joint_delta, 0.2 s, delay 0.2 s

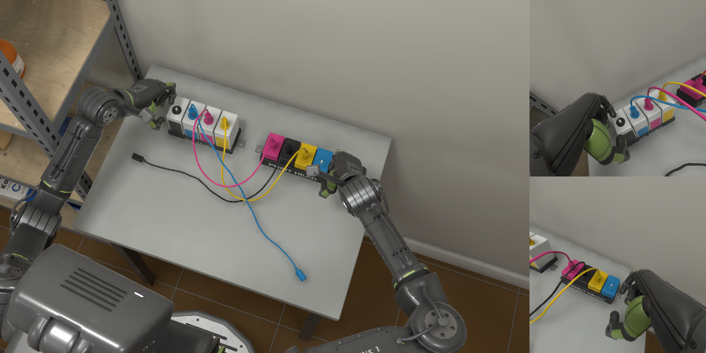R joints 79 56 -94 97 66 -42 58, 548 -219 118, -6 32 -94, 100 0 -6, 21, tips 17 22 107, 17 72 107, 7 43 74, -10 40 65, -22 39 59. L joints 32 22 -13 97 35 -78 19, 576 183 139, 5 -30 -95, -99 8 -7, 22, tips 17 -21 106, 17 -72 108, 7 -44 74, -10 -41 65, -22 -40 58. Torso joints 454. Base. Camera 15 -237 1378, 36 11 -93, 33 -95 1

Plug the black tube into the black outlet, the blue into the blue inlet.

R557488459639365170670500t500500500i500500500m500500500r500500501l500500500 L493541393593336409518501t500500500i500500500m500500500r500501501l500501501 B500500500
